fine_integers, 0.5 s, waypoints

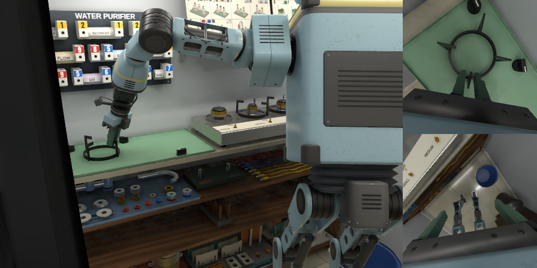R 310 -97 1053, 0 0 -100, 0 -100 0, 110. L 171 780 846, 13 32 -94, 93 -37 0, 19. Base. Camera -1009 421 1287, 95 2 -33, 2 -100 1
30979,-9731,105323,31407,-14,75,11000,17114,78037,84629,-24131,-16346,-4250,1937,0,0,0

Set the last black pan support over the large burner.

30971,-9752,105312,31406,-14,72,11000,17114,78020,84640,-24133,-16342,-4247,164,5,4,-1
